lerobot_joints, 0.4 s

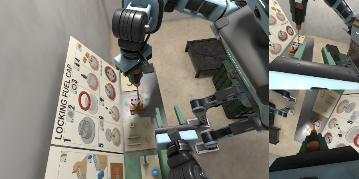R joints 147 7 -89 69 -71 101 -62, 549 -9 214, 0 0 -100, 81 58 0, 29. L joints 82 54 -36 118 -54 57 -45, 460 117 171, -1 -97 -25, -100 1 1, 54. Torso joints 290. Base. Camera 558 311 649, 0 -53 -85, -99 11 -7
{"right_j1.pos": 146.7, "right_j2.pos": 7.4, "right_j3.pos": -88.5, "right_j4.pos": 69.1, "right_j5.pos": -70.7, "right_j6.pos": 101.5, "right_j7.pos": -61.5, "right_grip.pos": 26, "left_j1.pos": 82.0, "left_j2.pos": 54.1, "left_j3.pos": -36.2, "left_j4.pos": 117.5, "left_j5.pos": -54.3, "left_j6.pos": 56.9, "left_j7.pos": -45.3, "left_grip.pos": 49, "t1.pos": 290.1, "forward.pos": 0.0, "left.pos": 0.0, "turn_left.pos": 0.0}

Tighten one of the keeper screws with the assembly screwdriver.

{"right_j1.pos": 143.5, "right_j2.pos": 6.7, "right_j3.pos": -84.1, "right_j4.pos": 68.3, "right_j5.pos": -74.8, "right_j6.pos": 104.1, "right_j7.pos": -110.6, "right_grip.pos": 0, "left_j1.pos": 82.1, "left_j2.pos": 54.1, "left_j3.pos": -36.1, "left_j4.pos": 117.5, "left_j5.pos": -54.3, "left_j6.pos": 56.9, "left_j7.pos": -45.4, "left_grip.pos": 49, "t1.pos": 289.8, "forward.pos": -0.1, "left.pos": 0.1, "turn_left.pos": 0.0}
